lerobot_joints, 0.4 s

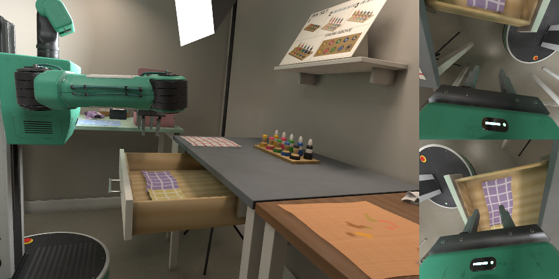R joints 93 30 -84 122 96 -95 2, 434 -65 860, 0 0 -100, 100 0 0, 46. L joints 92 40 -82 126 96 -97 -4, 434 129 859, 0 0 -100, -100 1 0, 46. Torso joints 453. Base. Camera 278 -1181 1040, 35 92 -17, 94 -34 8
{"right_j1.pos": 93.1, "right_j2.pos": 30.3, "right_j3.pos": -83.7, "right_j4.pos": 122.1, "right_j5.pos": 96.4, "right_j6.pos": -95.1, "right_j7.pos": 2.3, "right_grip.pos": 42, "left_j1.pos": 91.6, "left_j2.pos": 40.2, "left_j3.pos": -82.0, "left_j4.pos": 126.2, "left_j5.pos": 96.3, "left_j6.pos": -96.7, "left_j7.pos": -4.4, "left_grip.pos": 42, "t1.pos": 453.2, "forward.pos": 0.0, "left.pos": 0.0, "turn_left.pos": 0.0}

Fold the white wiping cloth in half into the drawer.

{"right_j1.pos": 92.7, "right_j2.pos": 29.1, "right_j3.pos": -83.9, "right_j4.pos": 117.1, "right_j5.pos": 95.6, "right_j6.pos": -95.4, "right_j7.pos": -1.5, "right_grip.pos": 42, "left_j1.pos": 91.2, "left_j2.pos": 40.4, "left_j3.pos": -82.1, "left_j4.pos": 121.9, "left_j5.pos": 95.3, "left_j6.pos": -97.1, "left_j7.pos": -8.9, "left_grip.pos": 42, "t1.pos": 453.2, "forward.pos": 0.0, "left.pos": 0.0, "turn_left.pos": 0.0}
